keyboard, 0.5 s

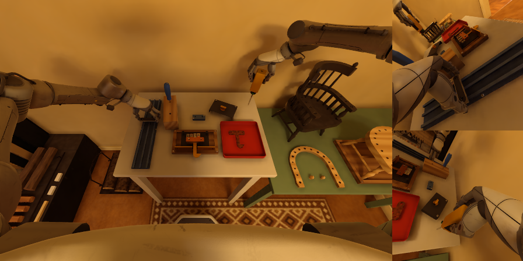R 290 458 608, 2 100 3, -90 0 43, 36, tips 14 23 134, 24 75 135, 7 75 136, -11 75 131. L -256 639 517, 1 100 0, -100 1 1, 84, tips 10 0 134, 26 -100 135, 7 -101 136, -11 -45 61. Base. Head 0 55. Camera 681, 0 82 57, 100 0 0

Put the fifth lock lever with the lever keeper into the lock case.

R> x15 L> r3 x15 ring 0 -1 -1
